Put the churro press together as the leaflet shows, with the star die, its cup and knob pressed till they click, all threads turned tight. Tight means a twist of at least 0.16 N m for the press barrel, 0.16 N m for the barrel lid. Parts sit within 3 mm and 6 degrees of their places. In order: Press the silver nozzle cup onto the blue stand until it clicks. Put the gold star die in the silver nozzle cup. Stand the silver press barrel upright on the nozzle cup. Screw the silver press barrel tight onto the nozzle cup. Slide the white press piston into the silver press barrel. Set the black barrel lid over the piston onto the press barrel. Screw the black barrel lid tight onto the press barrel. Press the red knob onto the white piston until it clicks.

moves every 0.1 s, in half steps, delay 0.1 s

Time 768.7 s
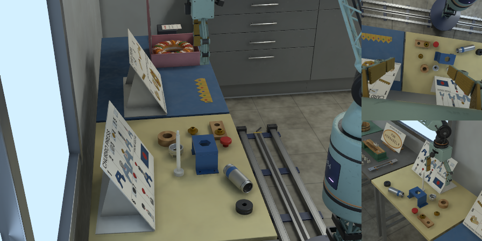C530 R514699720500600500510500401176e607552681

hold
B500498503
B500491510
B500482519
B500473529
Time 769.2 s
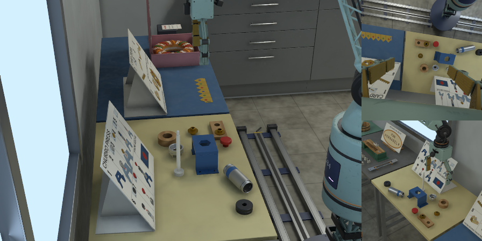C530 R513698719500600500512500401176e607552682

B499465539
B497457547
B496450554
B494444560
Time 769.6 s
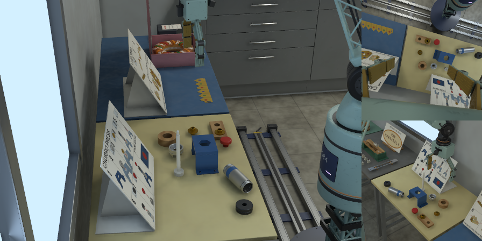C530 R506699715500600501524501403176e603552689

B490439566
B486436569
B482433572
B478434572
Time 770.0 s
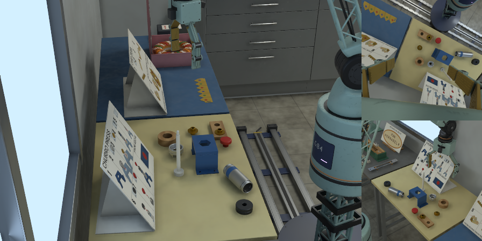C530 R498699709500600501543501410176e599552702

B475436572
B473439570
B471443567
B470449563
